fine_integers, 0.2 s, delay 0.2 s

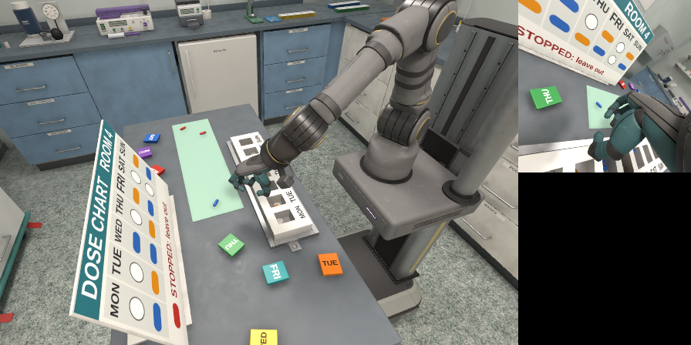R 498 62 78, -1 0 -100, 77 -63 -1, 16, tips 14 19 90, 14 60 92, 5 36 62. Base. Camera 607 486 536, -22 -71 -67, -95 31 -2
49764,6168,7808,-28344,-13460,78,1637,1398,1895,9049,1441,5979,9188,520,3604,6203,0,0,0

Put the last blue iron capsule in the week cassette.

56973,107,5156,-28226,-13903,8,1630,1384,1910,9076,1438,6003,9179,522,3606,6216,-1,2,1
